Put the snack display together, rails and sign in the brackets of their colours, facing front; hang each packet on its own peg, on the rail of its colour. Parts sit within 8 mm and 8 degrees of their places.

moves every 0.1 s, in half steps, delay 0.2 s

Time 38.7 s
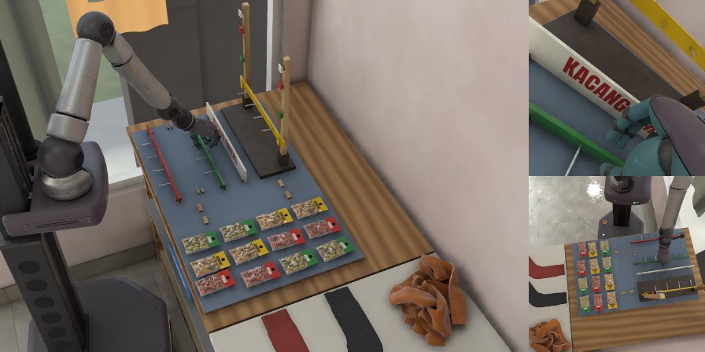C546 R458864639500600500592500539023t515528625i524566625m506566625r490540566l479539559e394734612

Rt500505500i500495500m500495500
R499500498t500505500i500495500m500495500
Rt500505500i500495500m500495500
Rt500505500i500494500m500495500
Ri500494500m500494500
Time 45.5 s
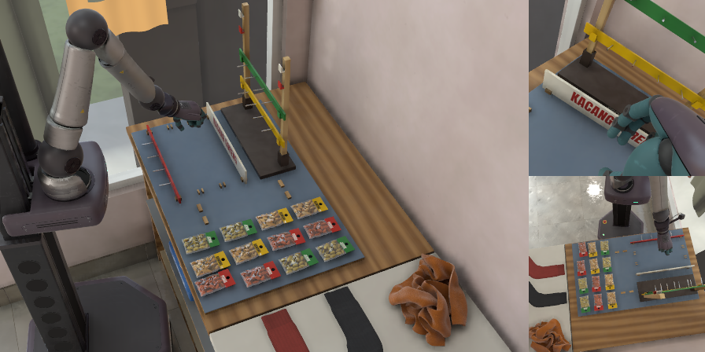C546 R444839634496598517589495546034t515522625i524571625m506571625r490540566l479539560e399711576

R403578460476510496500
R428568468480506497500
R452554477
R476534488494502498500
hold
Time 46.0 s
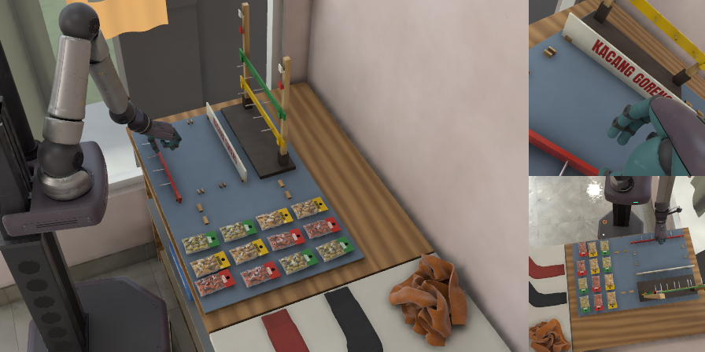C546 R425855626500600502592499539034t515522625i524571625m506571625r490540566l479539560e390717594

R497504497498500499500
hold
hold
hold
R500518500t500506500i500495500m500495500
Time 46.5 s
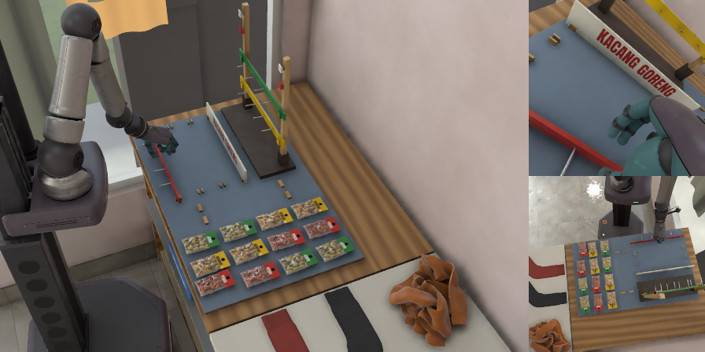C546 R423858625500600500592500539034t515522625i524571625m506571625r490540566l479539560e389720599

R500538500
R500554500501500502500t500506500i500494500m500495500
R500552500t500505500i500494500m500495500
R499536498t500505500i500494500m500495500
R499518498500500500500t500504500i500494500m500495500
Rt500505500i500494500m500495500
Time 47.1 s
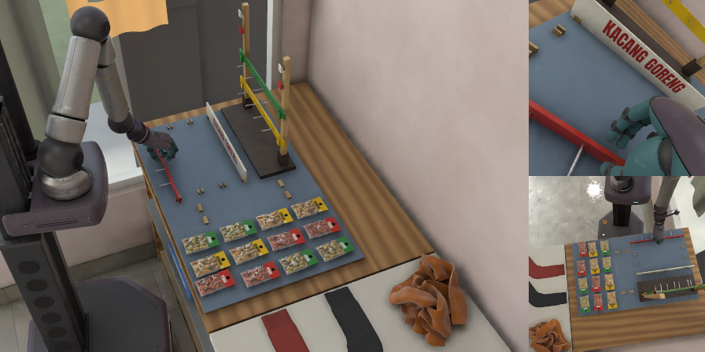C546 R423865625499600500592500539020t515529625i524564626m506565625r490540566l479539560e394726604

Rt500505500i500494500m500495500
Rt500505500i500494500m500495500
Rt500505500i500494500m500495500
Rt500500499i499499499m500495500
Rt500503499i499498499m500499500
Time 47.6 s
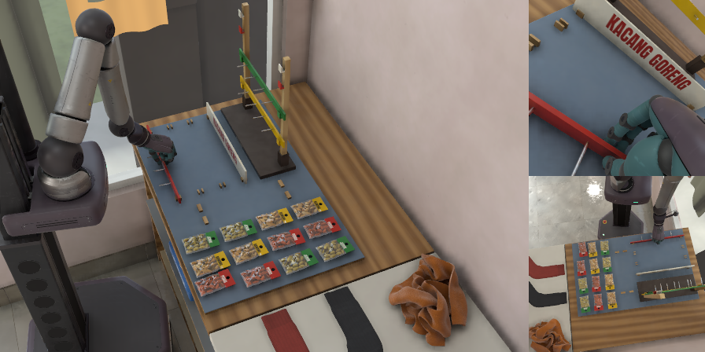C546 R423868625499600500592501539005t515536625i524556626m506557625r490540566l479539560e395729606

Rt501510497i498494498m500498498r500500499l500500499
Rt501517495i498491497m499495497r500500497l501500497
Rt502520493i498489496m499492496
Rr500500497l501501497
R499496498i497489496r500500497l501500497
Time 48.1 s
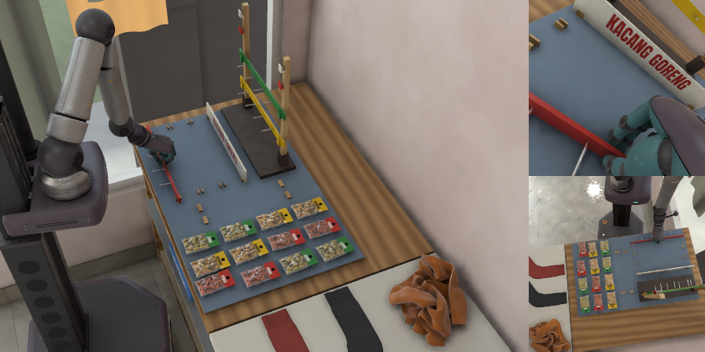C546 R423868625499600500592501539002t515537625i524554626m506555625r490540565l479539559e395728606

R499490498r500500497l500500498
R499478498r500500497l500500498
R502462499
R514438502506498500500r500501497l500501498
R527416507512494501500
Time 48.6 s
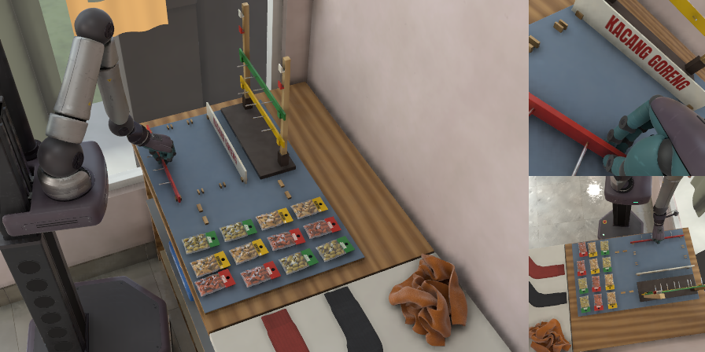C546 R423867625499600500592501539002t515538625i524554626m506554625r490540560l479539554e395727605

R550400515518490503500
R569390522524486504500r499501499l500501499
R584388528523484506500
R591388530523484506500
R595388531519484507500r500501499l500501499
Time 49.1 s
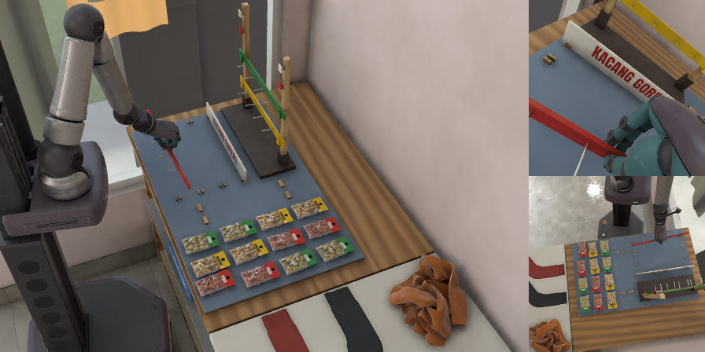C546 R430851628498600508590498543001t515538625i524554626m506555625r490541557l479540552e394715589

R595390531514486508500
R597388532510486509500
R595388533504488507500
R595388533500492506500
R592388537495496505500
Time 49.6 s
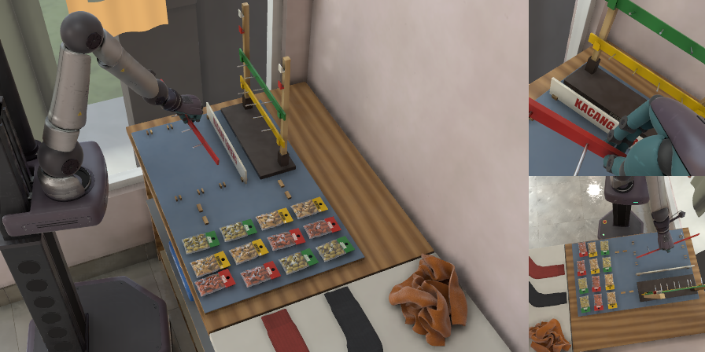C546 R449828635491597520585497552001t514538625i524554626m506555625r490542556l478542551e399708567

R591388539491500504500
R589388538485504500500
R589388538482508497500
R587386538481512495500
R589388538480516490500
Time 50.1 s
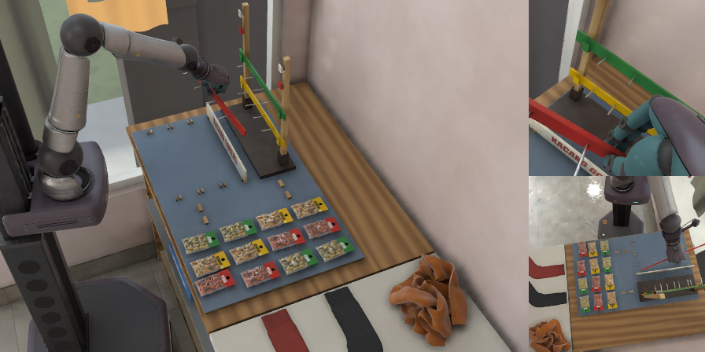C546 R468805643486598516584503555001t514538625i524554626m506555625r490542556l478542551e399708566

R589392538481520487500
R589402540484520483500
R585416539488518482500
R572440532493514486500
R556462523
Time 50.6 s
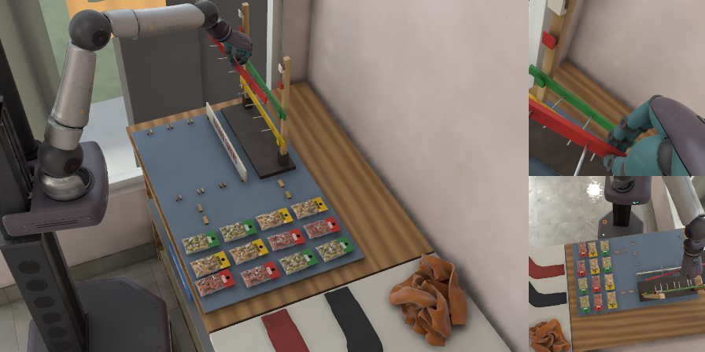C546 R487783651494600503589504545001t514538625i524554626m506555625r490542556l478542551e401712578

R532482513499504496500
hold
R502496499
hold
hold
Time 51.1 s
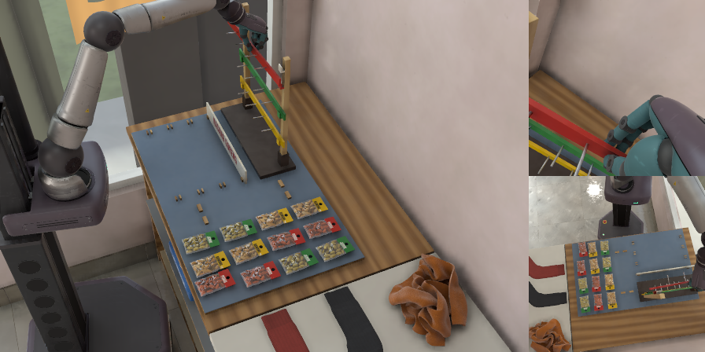C546 R498776656500600500592500539001t514538625i524554626m506555625r490542556l478542551e407718585

hold
R508500502503504495500
R517500507506506491500
R526502511506508491500
R530504512
R526510511503504497500
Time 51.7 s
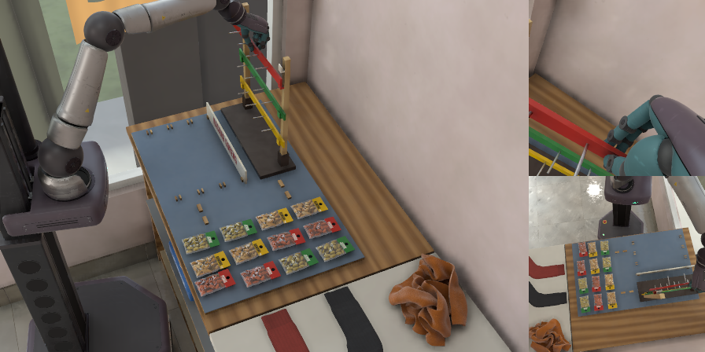C546 R500776657503600502593497537001t514538625i524554626m506555625r490542556l478542551e407718586

R519520505
R508526502
R501532498
R497524497
hold
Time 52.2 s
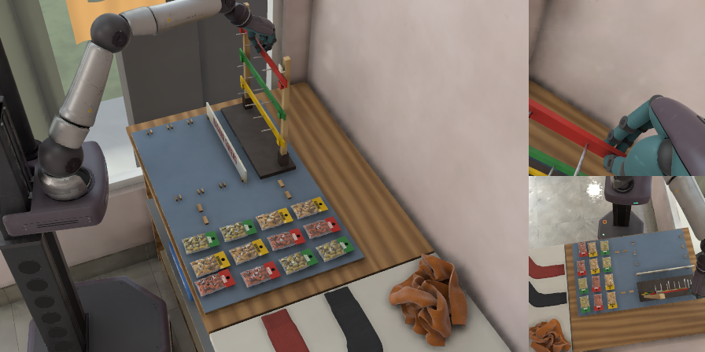C546 R505779659505600503594494535001t514538625i524554626m506555625r490542556l478542551e409721588

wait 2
R499502498t501514495i499492497m500494496r500501500
R499500498t500505499i500497499m500498499
R497484497t500499500i500501500m500501500r500499500
R491462494t500497500i500503500m500503500r500499500
R473442485500496500500t500495500i500506500m500505500
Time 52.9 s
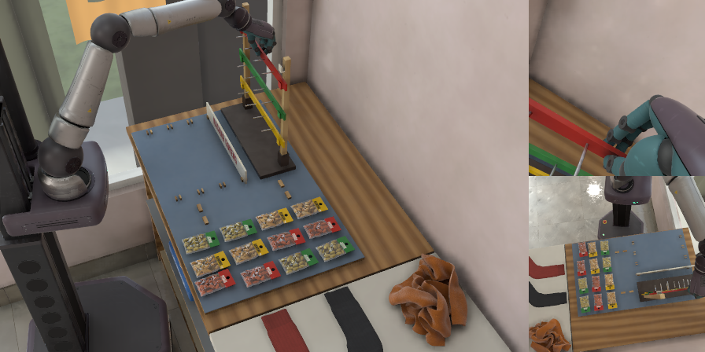C546 R505782659505600504594494535003t514537625i525554626m506555625r490543556l478542551e409721589

R449436472500494500500t501484499i500522500m500516500r500499504l500498504
R420474458500488500500t501487499i499515499m500513500l500499503
R401522451498486499500t500492500r500499507l501498505
R401572451499484498500t500498500i499500499l500500503
R412602458499486498500r500500504l500500503
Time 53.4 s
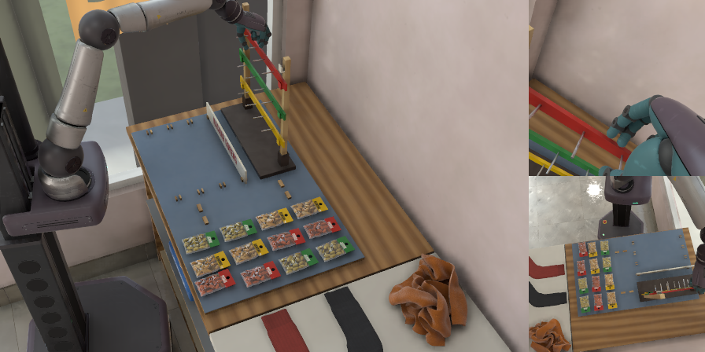C546 R497774655505600504592494539033t515523624i524572626m506570625r490541560l478540554e404716584

R430622467499488498500r500500502l500500502
R445632475r500500502
R458638480
R467642485l501500501
R474644489499502504500
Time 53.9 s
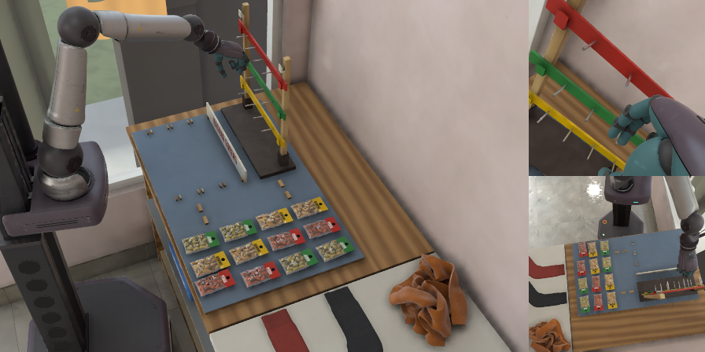C546 R481796648506600503588493546034t515522624i523571625m506571625r490540566l478540558e394710577

R479646494498504506500
R485646496497508505500l500499501
R486646496497510505500
R488640497497512505500
R490628497498510506500
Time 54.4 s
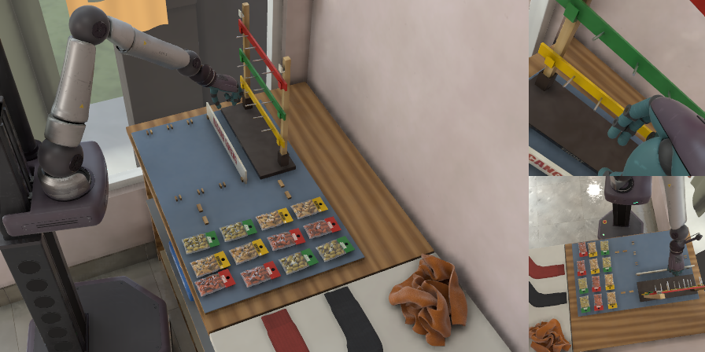C546 R476826647503600502590496544034t515522624i523571625m506571625r490540566l479539559e397716589

R493604496
R497574497499504502500
R497542497
hold
hold
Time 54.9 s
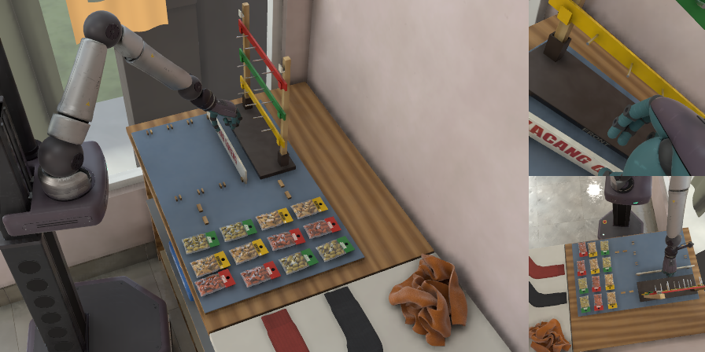C546 R475849647500600500592500539034t515522624i523571625m506571625r490540566l479539560e400729605

hold
hold
R501516498t500505500i500496500m500495500
R500536500
R498550499501500502500t500505500i500496500m500495500
R498550499t500504500i500496500m500495500
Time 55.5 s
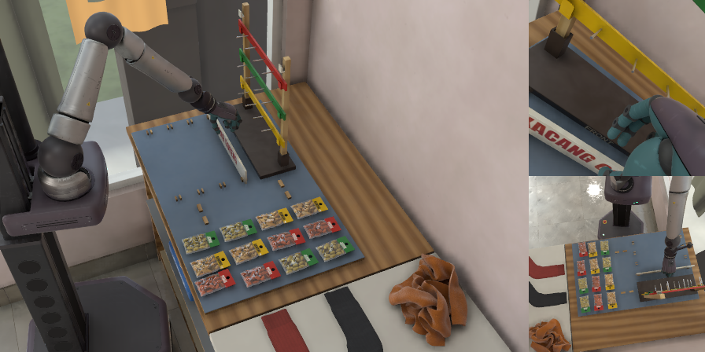C546 R475852647500600500592500539030t515524624i523569625m506568625r490540566l479539560e400732607

R499534498t500504500i500496500m500495500
R499518498t500504500i500495500m500495500
Rt500504500i500495500m500495500
Rt500504500i500495500m500495500
Rt500504500i500495500m500495500
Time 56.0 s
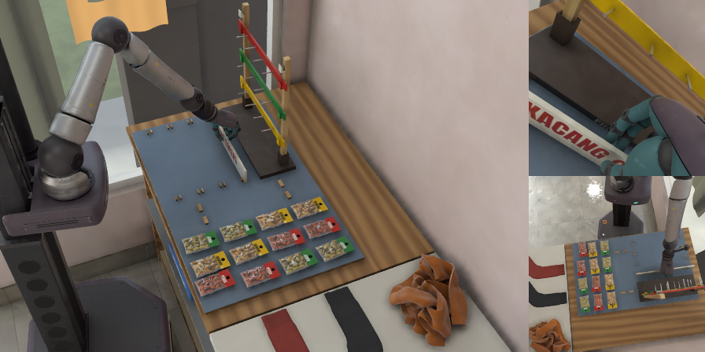C546 R475860647499600500592501539016t515531624i523563625m506561625r490540566l479539560e403737611

Rt500504500i500495500m500495500
Rt500504500i500495500m500495500
Ri500495500m500499500
Rt500499500i500495500
R499498498t500507498i499498499m500496498r500500499l500500499
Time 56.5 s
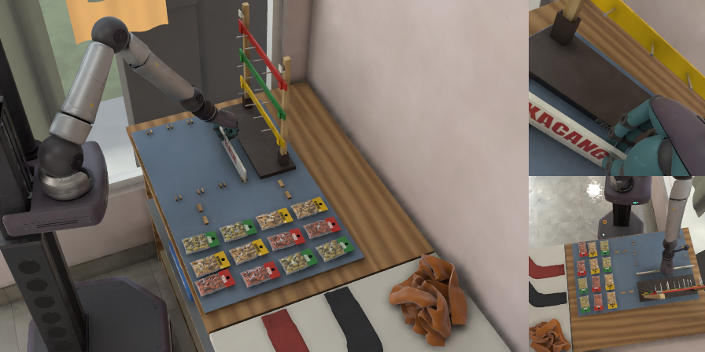C546 R475860647499600500592501539004t515535625i524555626m506554626r490540566l479539560e403737611

Rt501514495i499495497m500493496r500500497l501500497
Rt502520493i498494496m499491496
R499494498t502518494i498493497r500500497l501501497
R499490498r500500497l501500497
R499476498i499492497r500500497l500500498
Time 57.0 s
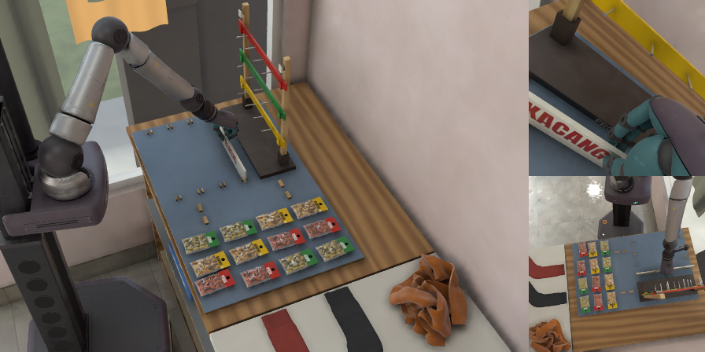C546 R475860647499600500592501539002t515537624i523554625m506554625r490540563l479539557e403737611

R499460498t502516494m500490495r500500497l500500498
R501432498
R501406498501500498500r500501497l500501498
R502380499501498498500
R504364499501496498500
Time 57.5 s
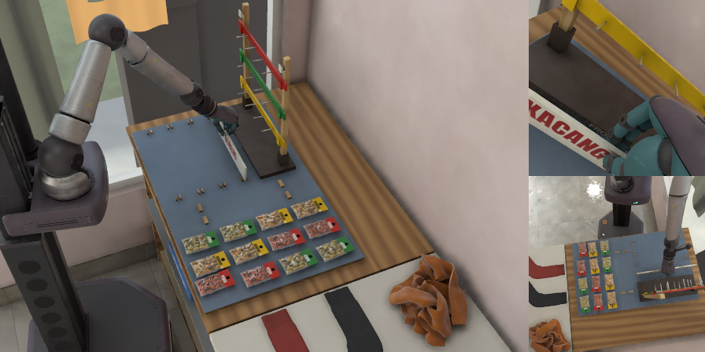C546 R475853647499600500592500539002t515537624i524554625m507554626r491540559l479539554e402734608

R508354502502494501500r499501499l500501499
R512350503
R513350506501496502500
R515350506r500501499l500501499
R518352509499498504500
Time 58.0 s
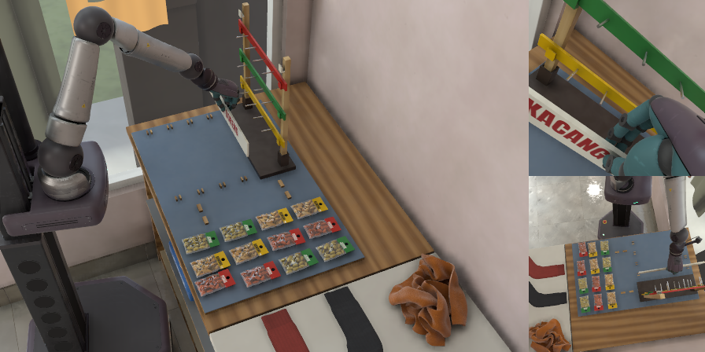C546 R477825647500600501591500541002t516537624i524554625m507554626r490542557l478541552e399719592

R520352510498500506500
R524352512498502506500
R526352513499504504500
R532354513498504501500
R536356512
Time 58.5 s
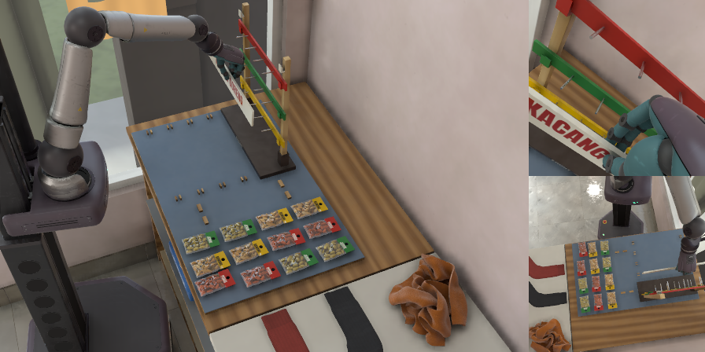C546 R481795650497600501591503541002t516537624i524554625m507554626r490542556l478542551e397712580

R542358513499504498500
R546362512
R550372513501502496500
R554388514502500494500
R550420513
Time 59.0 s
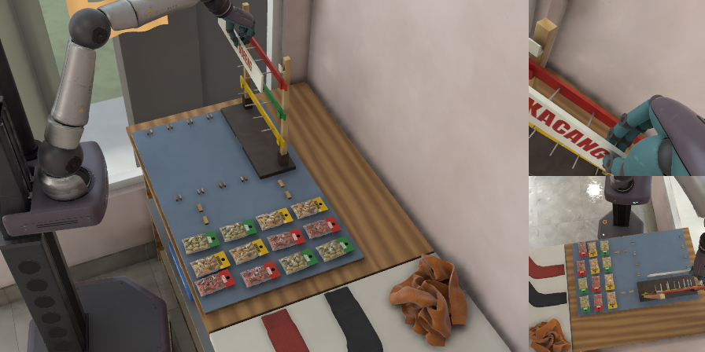C546 R490766653497600499592503539002t516537624i524554625m507554626r490542556l478542551e400712580

R541452511
R525478507
hold
hold
hold
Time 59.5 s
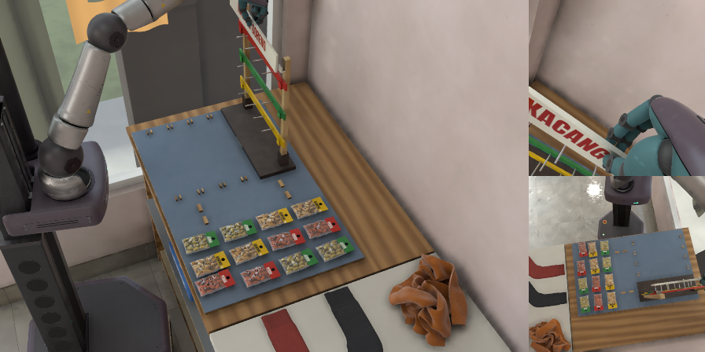C546 R499753656499600500592501539002t516537624i524554625m507554626r490542556l478542551e408718585

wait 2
R508500502499498496500
R518502509498498493500
R527502513
R531504515497498495500
R526510511
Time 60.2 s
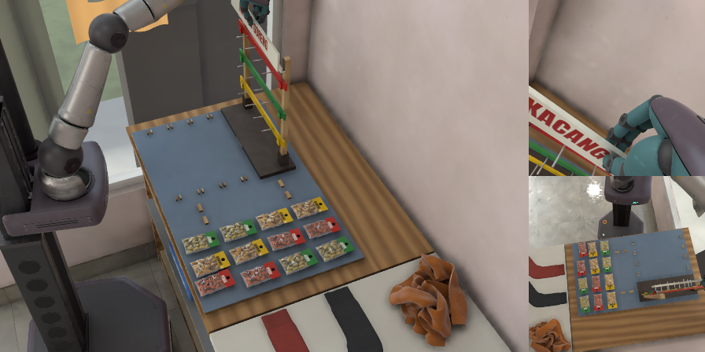C546 R500753657501600500592499540002t516537624i524554625m507554626r490542556l478542551e410720586

R517518505
R506526500
R499530498
R497524497
Rt503517494r500501499
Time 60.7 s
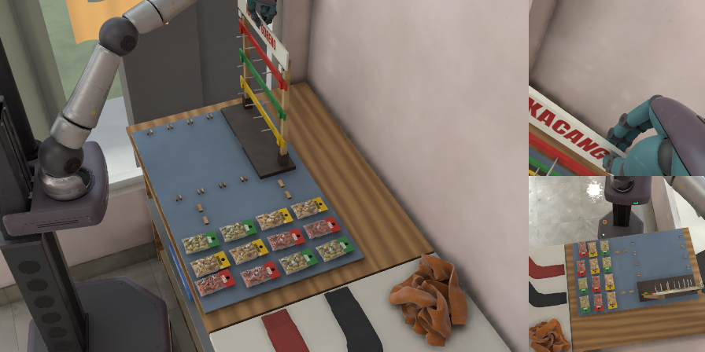C546 R505756659503600498591498540002t516537624i524554625m507554626r490542556l478542551e414724589

hold
hold
R499504498t502513496i498494498m499492496
R499502498t500504499i499498500m500497499
R497484497t500499500i500501500m500501500
R498462493501498502500t500497500i501503500m500503500
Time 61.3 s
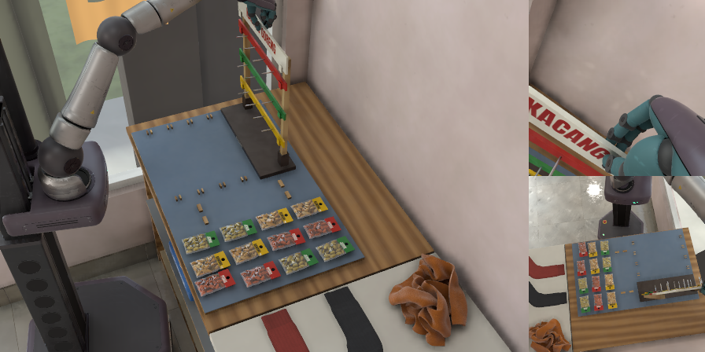C546 R505759659504600498591497540002t516537624i524554625m507554626r490543556l478542551e413723589

R505438481512494503500t500496500i501505500m500505500
R515424459523488506500t500484499i500516499m500518499r500498504l500498504
R530438427540484506500t500474500i501526500m500527500r500499503l500499503
R539460399551484503500t499475500i499523501m499522500r500498506l501498506
R545492377555490496500i499517500m499516500l501500503
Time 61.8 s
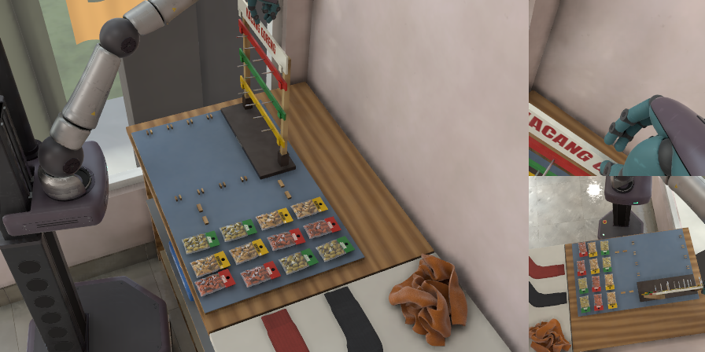C546 R507750657501600505590497544026t516525625i525566625m507567625r490542558l478541553e415723586

R544512365554500490500l500500503
R543536362548514484500r500500502l500500502
R541552360542526482500r500500502
R536566363533538484500r500500502
R534576364527546484500r500500502l500500501
